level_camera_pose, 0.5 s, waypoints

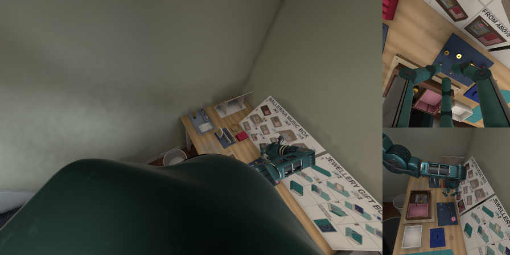R 450 770 213, 0 100 0, 48 0 -87, 22, tips 0 -19 153, 17 10 153, -17 10 152. Base. Camera 1687, 0 88 48, 100 0 0
R613693303500600500548500413022t500500500i500500500m500500500 B500500500

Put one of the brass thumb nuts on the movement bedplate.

R612714303500600500548500413022i500500499m500500499
